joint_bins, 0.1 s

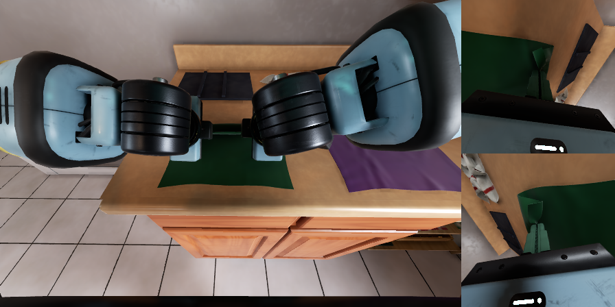R joints 152 24 -104 126 64 -83 16, 514 -66 927, 70 -1 -71, -71 2 -70, 2. L joints 132 29 -86 128 54 -98 3, 519 79 924, 72 0 -70, 70 -4 71, 2. Torso joints 278. Base. Head 0 49. Camera 231 0 1176, 66 0 -75, 0 -100 0

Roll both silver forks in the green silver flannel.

128 128 128 129 127 128 129 42 128 128 128 128 128 128 128 0 128 128 128 128 128 128
